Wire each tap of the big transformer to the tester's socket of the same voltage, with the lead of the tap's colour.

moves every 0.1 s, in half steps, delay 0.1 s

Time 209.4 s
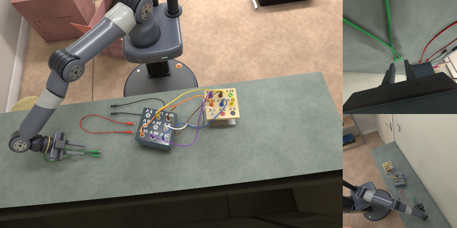C569 R387732301574567499501500600026e393664363

R503498503
hold
hold
hold
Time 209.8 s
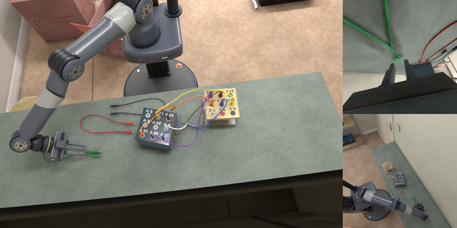C569 R387732301574567499501500600026e393663363

R520500504500498500510
R539502510
R555504515502496501500
R560506517
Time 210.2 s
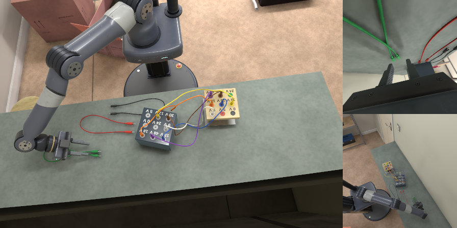C569 R393733302575567500500500600036e394658363

R555510515502496501500
R545512512
R527516507
R509516504
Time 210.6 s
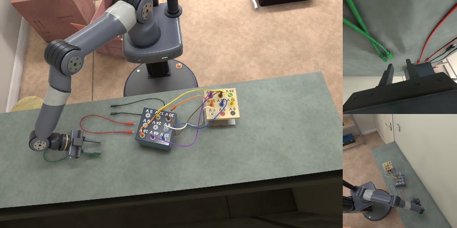C569 R404736305574567503497499600036e399649361

R501516503
R500514500
R501510492
R502502486
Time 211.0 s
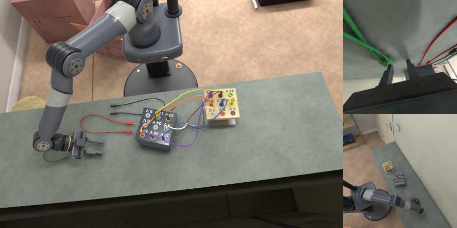C569 R404740305574567503497499600036e399651360

R499498482
R497498481
R489498489
R479498498
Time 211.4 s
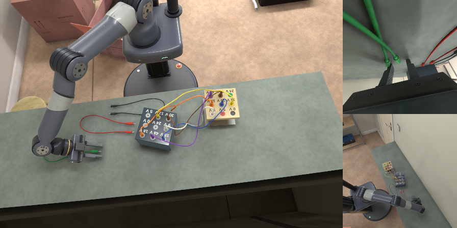C569 R404740300574567503497499600036e400656359

R473498502
R474498504
R480502507
R482504507
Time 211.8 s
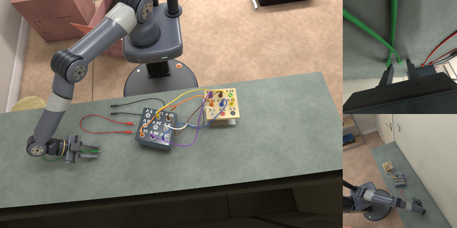C569 R398740301574567503497499600036e398661360

R491502507
hold
hold
R499502502500500500464
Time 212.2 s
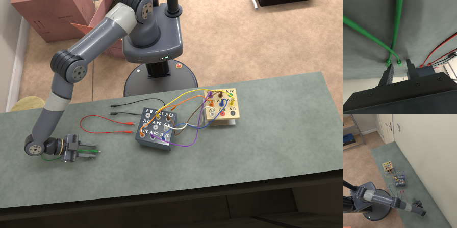C569 R397740301574567503497499600036e397662361

hold
hold
R501502503502500501500
R502500501
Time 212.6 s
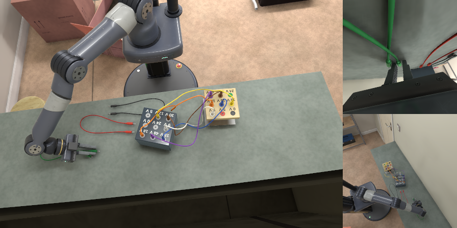C569 R396740302575566503497499600013e396663361

hold
hold
hold
hold
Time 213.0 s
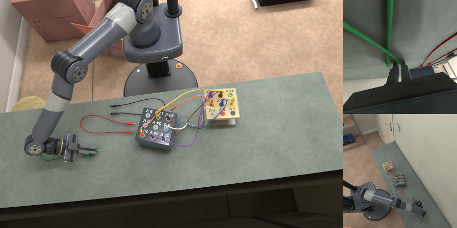C569 R396740302575566503497499600009e396663361

R503500499500500500510
R503500499500500500507
hold
hold
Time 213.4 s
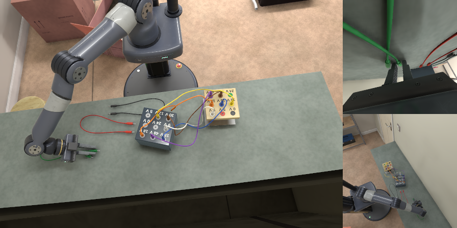C569 R396740302575566504497498600016e396664361

R500500500
R496500500
R492500499
hold
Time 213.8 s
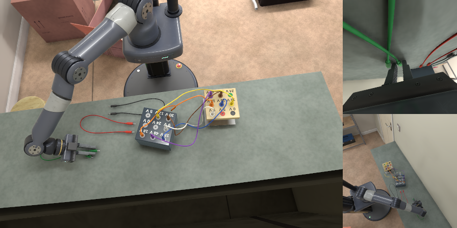C569 R396740301575566504496498600016e396664361

hold
hold
R499500502499502502484
hold
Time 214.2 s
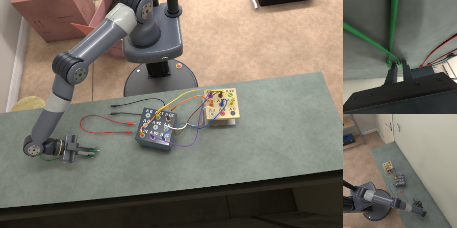C569 R395740301575566504497499600016e396665361

hold
hold
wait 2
R500480500499498502500
R499456502496496500500
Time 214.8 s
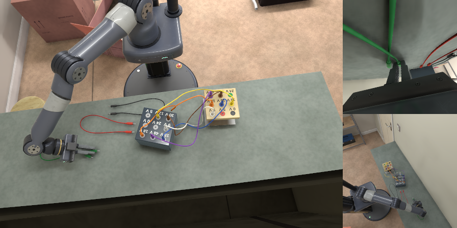C569 R395740301575566503497499600009e396664361

R497426501486492503500
R495406502475486507500
R492388503467478510500
R492380503461476510500
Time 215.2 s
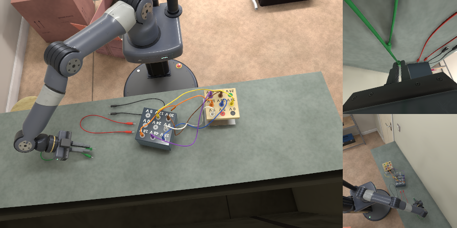C569 R394726301573569500491509599009e397650362

R490378502459476511500
R490378504460476511500
R490376504460474511500
R490378502461474510500
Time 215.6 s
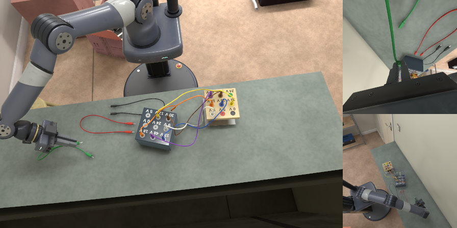C569 R392700302567573492472536589009e400627369

R488380502461476510500
R484378502459478511500
R483380504458478512500
R480378502455478514500
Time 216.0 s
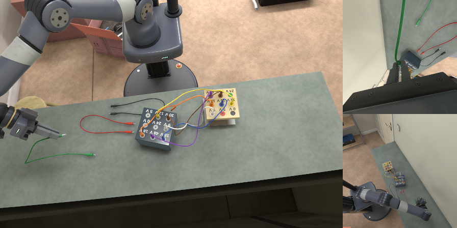C569 R389674302564575481453557567009e404614377

R476380501456478512500
R471384501456478512500
R477410503458478512500
R487448505460478513500
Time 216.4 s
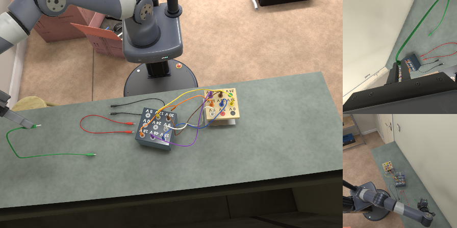C569 R384647302561572466438570536009e404607384

R511516509462476512500
R537578511465476511500
R551606513465474511500
R559604514464472513500
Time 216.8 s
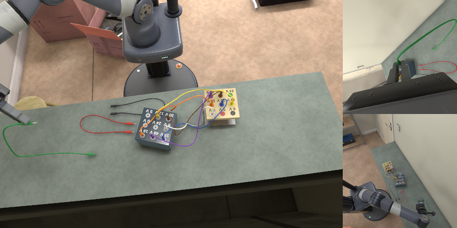C569 R385649303562566457428570503010e407601389

R569596516464472513500
R581586519464472513500
R593568522465474516500
R603550524467476521500
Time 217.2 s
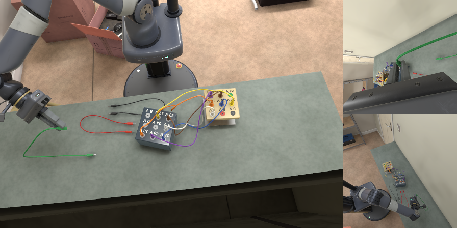C569 R400671307566559453425559469010e411598390

R611538525475482524500
R614530524482490527500
R611526525489494530500
R611528525493496532500
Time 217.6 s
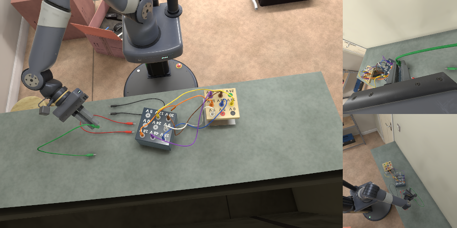C569 R424680311562560449422538450010e423590394

R611532525494500530500
R611534525494500530500
R607540524495500528500
R599546523494500524500
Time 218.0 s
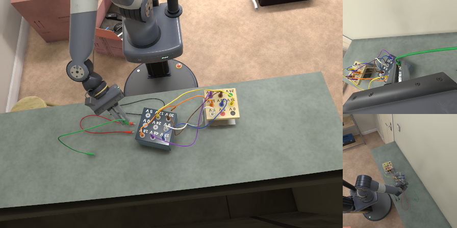C569 R446686316549569447417519447010e439584401

R577560518497500518500
R551568513499500513500
R523560508
R505544504499500502500
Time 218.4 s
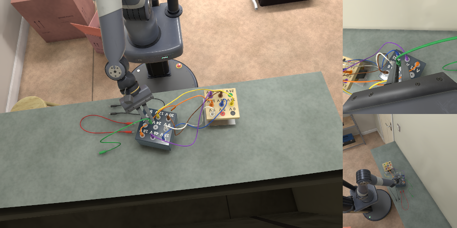C569 R466700321536575445415502447010e447585397

R497520501
R499506502
hold
hold
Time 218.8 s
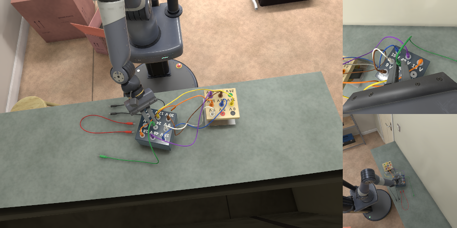C569 R467706321536575444415501447010e448587391

hold
hold
hold
R498498499
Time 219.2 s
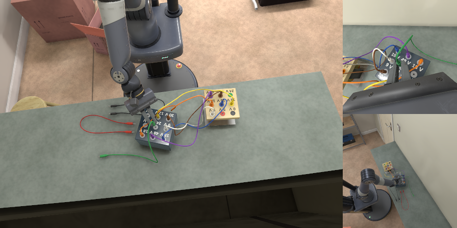C569 R467706321536575444415501447010e448587391

hold
hold
hold
hold
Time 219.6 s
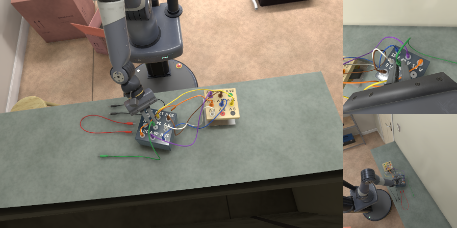C569 R467706321536575444415501447010e448587391

hold
hold
hold
hold
